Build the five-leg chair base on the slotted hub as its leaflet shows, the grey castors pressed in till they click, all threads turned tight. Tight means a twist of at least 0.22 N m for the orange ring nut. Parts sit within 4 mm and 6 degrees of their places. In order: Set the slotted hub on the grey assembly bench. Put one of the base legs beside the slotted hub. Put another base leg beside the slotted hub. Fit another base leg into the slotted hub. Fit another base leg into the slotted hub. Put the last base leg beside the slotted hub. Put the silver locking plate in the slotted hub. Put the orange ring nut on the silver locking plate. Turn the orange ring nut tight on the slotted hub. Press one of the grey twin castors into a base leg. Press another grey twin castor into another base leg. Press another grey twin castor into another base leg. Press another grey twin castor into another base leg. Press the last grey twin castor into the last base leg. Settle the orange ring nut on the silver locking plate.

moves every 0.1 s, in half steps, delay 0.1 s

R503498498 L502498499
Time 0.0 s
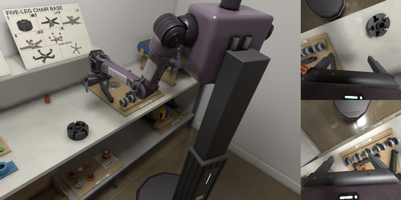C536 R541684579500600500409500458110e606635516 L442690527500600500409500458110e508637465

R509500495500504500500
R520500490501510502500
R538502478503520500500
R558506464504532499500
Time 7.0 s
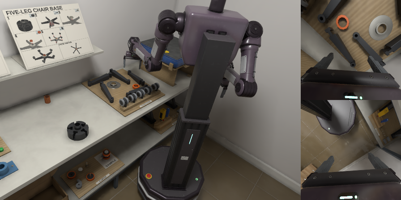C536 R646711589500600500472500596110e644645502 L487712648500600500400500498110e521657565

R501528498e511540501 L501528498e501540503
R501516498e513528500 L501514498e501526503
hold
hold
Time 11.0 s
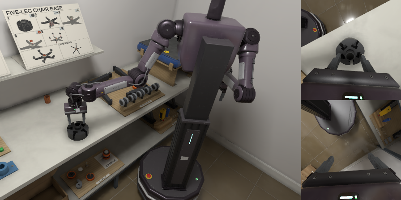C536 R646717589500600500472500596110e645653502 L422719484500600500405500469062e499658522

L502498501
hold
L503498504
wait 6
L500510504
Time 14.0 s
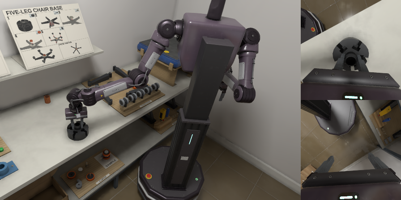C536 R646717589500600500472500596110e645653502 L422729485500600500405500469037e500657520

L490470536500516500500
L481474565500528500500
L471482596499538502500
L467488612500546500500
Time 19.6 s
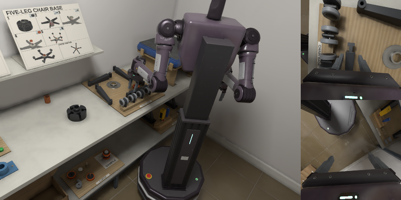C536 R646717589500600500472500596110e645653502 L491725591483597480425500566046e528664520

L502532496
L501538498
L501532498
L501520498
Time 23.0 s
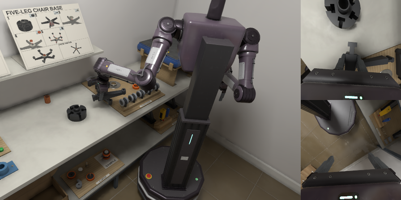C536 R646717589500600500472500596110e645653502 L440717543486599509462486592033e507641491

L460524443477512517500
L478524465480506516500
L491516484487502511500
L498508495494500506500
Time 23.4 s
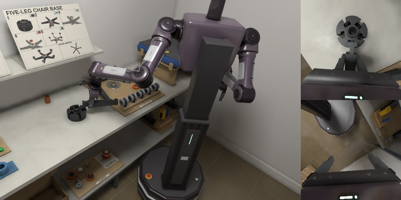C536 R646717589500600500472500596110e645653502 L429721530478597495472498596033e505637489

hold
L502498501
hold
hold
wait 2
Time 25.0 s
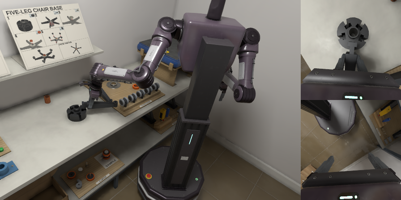C536 R646717589500600500472500596110e645653502 L429722529475597493472500596033e505637489

L502510501
L502510501
L499508502
L497510501
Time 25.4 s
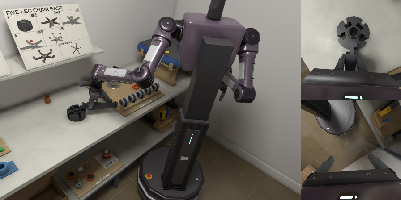C536 R646717589500600500472500596110e645653502 L429724529475597493472500596033e505637489

L496512498
L498512499
L502512501
L502506501
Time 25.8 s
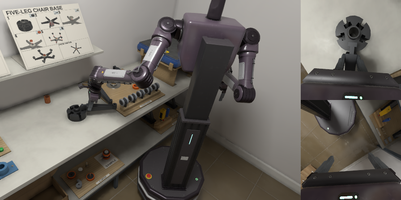C536 R646717589500600500472500596110e645653502 L428727529475597493472500596033e504638490

L502500501
hold
hold
L503518499
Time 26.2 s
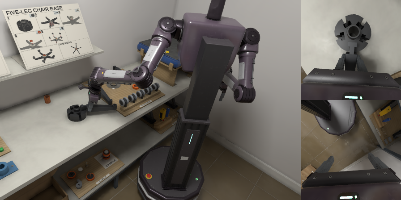C536 R646717589500600500472500596110e645653502 L428728529475597493472500596033e504638490

L503536499e502512510
L502536501
L502530501500500500515
L502516501
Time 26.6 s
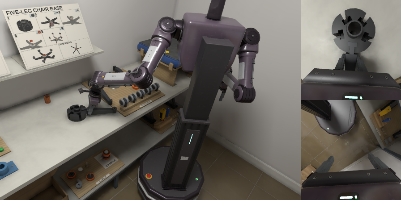C536 R646717589500600500472500596110e645653502 L428736529475597493472500596033e504640492

hold
hold
hold
hold
L501482498
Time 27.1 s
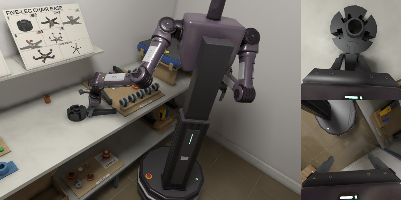C536 R646717589500600500472500596110e645653502 L428737529475597493472500596048e504640492

L502464501502500501496
L504454509500502500500
L506454523500506500500
L510460558500512500500e491506509
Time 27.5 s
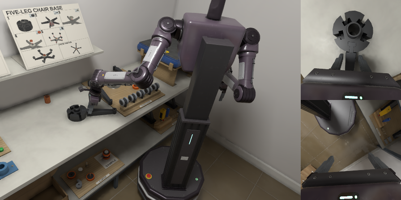C536 R646717589500600500472500596110e645653502 L428731530475597493473500596048e504639491

L516468593500520500500e481516524
L519474617500524500500e469520536
L522480628500526500500e461522547
L525482631500528500500e456522556
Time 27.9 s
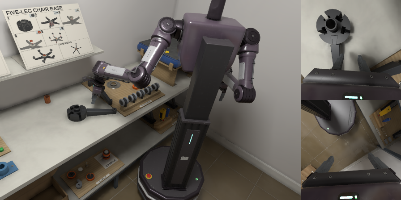C536 R646717589500600500472500596110e645653502 L431723548474597497486499599044e500641495

L525486631500530500500e454522564
L525488631500530500500e454522573
L525490631500528500500e457522581
L525492631500528500500e460518587
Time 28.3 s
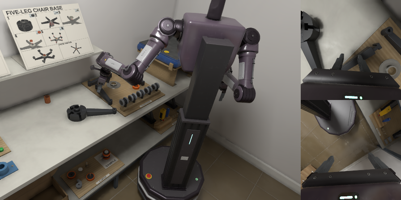C536 R646717589500600500472500596110e645653502 L436721577474597502508500600044e491646509

L525494631500528500500e464514592
L526494630500528500500e470510595
L525496631500528500500e477506599
L525496631500528500500e482502601
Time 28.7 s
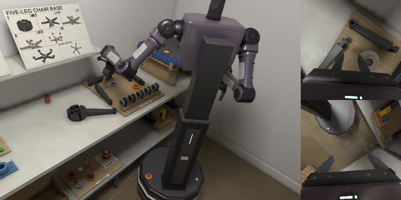C536 R646717589500600500472500596110e645653502 L442720607475597507529501596044e483649529

L496504503500498500500 B500500500
hold
L500500500500500500500
hold
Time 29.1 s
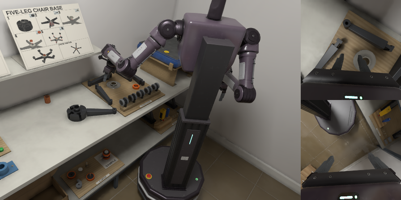C536 R646717589500600500471500596110e646653502 L442719608475596507529501596044e482649530

hold
L500502496500508504510
L498504492501518510500
L496504486507532517500
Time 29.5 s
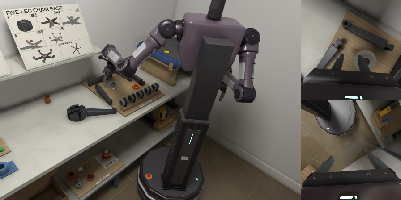C536 R646717589500600500471500596110e646653502 L441720608473596508534501594044e482649529

L494506481512546525500
L492506477516558525500
L490506476520564522500e479418425
L492508482521558516500e494440444
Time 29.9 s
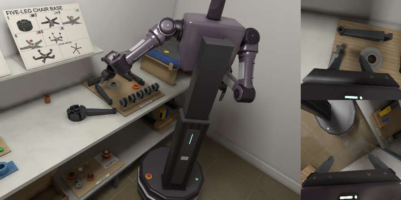C536 R646717589500600500471500596110e645653502 L439722604464589529565502576054e476636513

L494508486518546512500
L496506491514532508500
L499506493509518505500
L500502496504508502500
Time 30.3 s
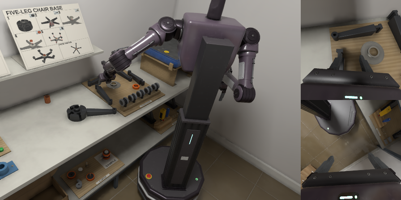C536 R646717589500600500471500596110e645653502 L438724601470582549585500552054e475626505

hold
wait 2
L503500499
L504500500
hold
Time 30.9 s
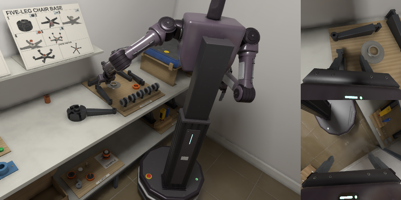C536 R646717589500600500471500596110e645653502 L438724601471581551586500550054e475626504

hold
hold
L499496502500488500506
L496492507500476500500
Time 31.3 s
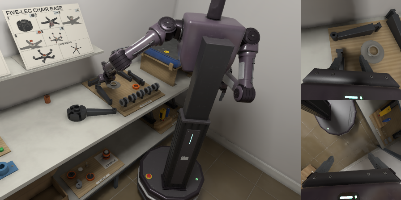C536 R646717589500600500471500596110e645653502 L438724601470581550586500551054e475626504

L493484512498456499500
L490476515497436496500
L490472519496424495500e528570536
L487472520496418495500e538586557
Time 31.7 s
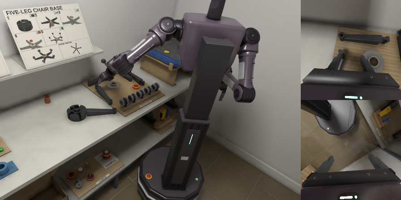C536 R646717589500600500471500596110e645653502 L436721604455583534560499580060e478632507

L490480519496414495500e544588578
L492490519498414495500e543580593
L496500520499414493500
L497506519499414493500
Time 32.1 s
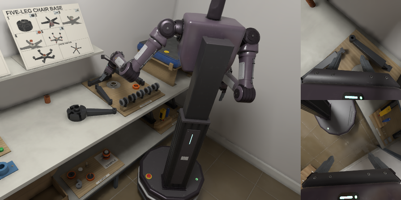C536 R646717589500600500471500596110e645653502 L434718609448585500498499600060e487651522

L498508520500416496500
L501510519502418496500
L500508516502428496500
L501508514502444496500
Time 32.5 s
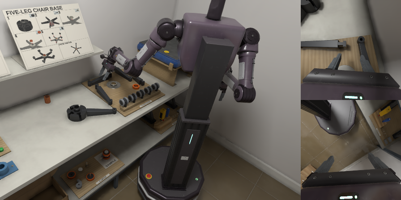C536 R646717589500600500471500596110e646653502 L433720614462588470439500579060e491657546

L501506510503462499500
L502502505502478501500
L502498501502490501500
hold
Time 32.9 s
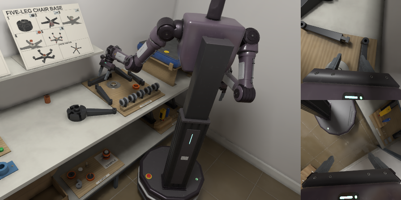C536 R646717589500600500471500596110e645653502 L433722616472588462420500560060e491656558

hold
hold
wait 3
L504498505498508499494
L508496518497518501500
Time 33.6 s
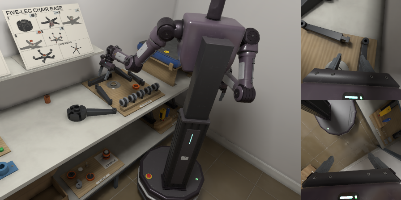C536 R646717589500600500471500596110e645653502 L433722616472588463420500560060e491656558

L514492537499534502500
L521488554498550504500
L527486569497564505500
L531488582497574505500
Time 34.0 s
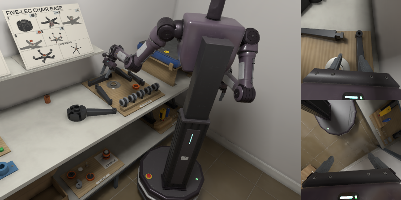C536 R646717589500600500471500596110e645653502 L436721624462587469438500578054e490655558

L534494589499580506500
L537498591500580504500
L539500592502580505500
L541502593503580506500e475478512
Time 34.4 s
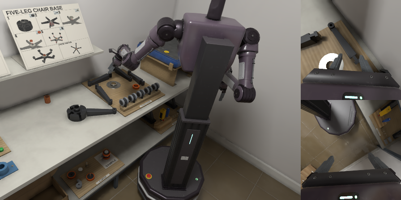C536 R646717589500600500471500596110e645653502 L443719643447585495492500600054e486652559

L540506585502576505500e481478515
L537510579503568504500
L529512564504556505500
L524512549505544503500
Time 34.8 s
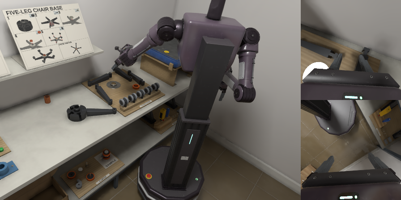C536 R646717589500600500471500596110e645653502 L451721663450582526548501588054e481647563

L517510532504528502500
L509506516502516501500
L505500507
L502496501500502500500
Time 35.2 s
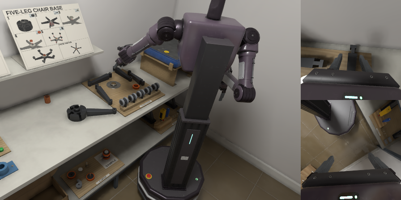C536 R646717589500600500471500596110e645653502 L455724671457581539567500574054e480645566

hold
hold
L501498498
hold
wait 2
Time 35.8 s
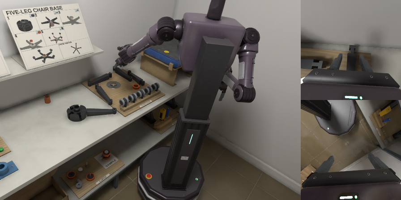C536 R646717589500600500471500596110e645653502 L455724671457581540568500573054e480645566

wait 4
L502496496
hold
hold
hold
L504508500
L506520501
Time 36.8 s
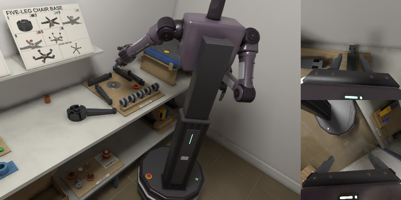C536 R646717589500600500471500596110e645653502 L455724671457581540568500573054e480645566

L506530501
L505536498
L504530497
L503518499
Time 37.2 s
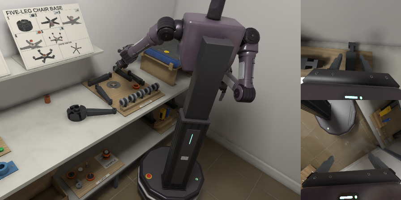C536 R646717589500600500471500596110e645653502 L456731671457581540568500573054e483646569

L501508498
hold
hold
L502496496502500501460
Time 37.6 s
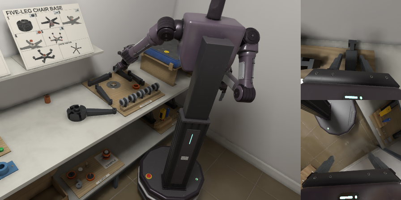C536 R646717589500600500471500596110e645653502 L456734671457581540568500573054e484647570

L501498498502500501460
L501498498500500500460
hold
L503496499500500500460
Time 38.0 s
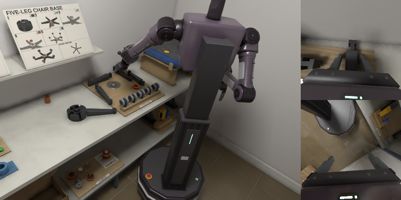C536 R646717589500600500471500596110e645653502 L456734671457581540568500573051e484647570

L503496499500500500464
hold
hold
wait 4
L499482493
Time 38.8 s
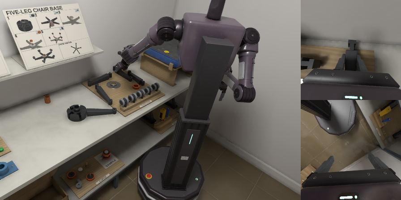C536 R646717589500600500471500596110e645653502 L456734672457581540568500573032e484647570

L498466483502496501500
L493454453504488500500
L489448419504478500500e464494419
L482444390504468500500e467490405
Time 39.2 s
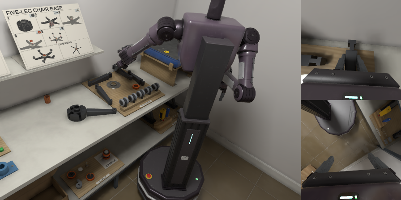C536 R646717589500600500471500596110e645653502 L455728667455580539565499576032e480646563

L478450372504458500500e474486402
L475460361504450502500e487490407
L474472359502442501500e505500410
L470484357503438499500e524512413
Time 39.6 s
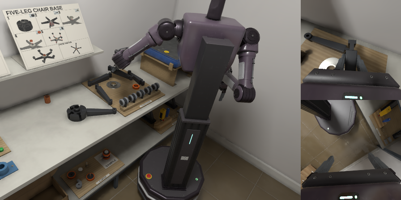C536 R646717589500600500471500596110e645653502 L450718640445579527540496592032e474643541

L468492353502436496500e539518414
L466498352503434495500e553522419
L465502354506434494500
L464506356508436493500
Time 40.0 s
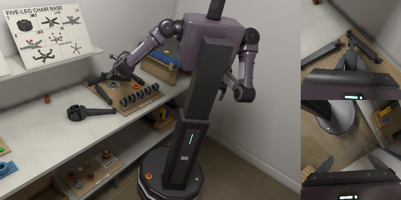C536 R646717589500600500471500596110e645653502 L443715609440580502493493600032e482646522

L461508357510436494500
L461510358511436497500
L459512362510436499500
L453516368509434500500
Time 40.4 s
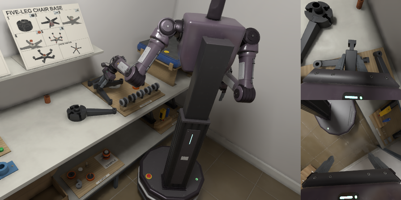C536 R646717589500600500471500596110e645653502 L434717578449584481447487584032e497650508

L448516374504432500500
L441512395495428497500
L437508423487428491500
L443504454484436487500
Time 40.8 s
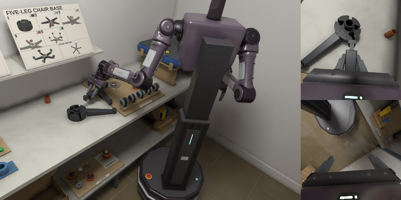C536 R646717589500600500471500596110e646653502 L423721551465585459412486546032e504655511

L454498475487448486500
L467494489491464488500
L482492495496480491500
L495494497497492496500
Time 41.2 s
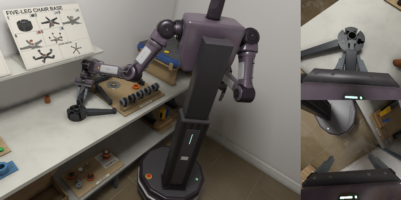C536 R646717589500600500471500596110e645653502 L412722544494582442400498508032e490655529

L501494498500498500500
hold
hold
hold
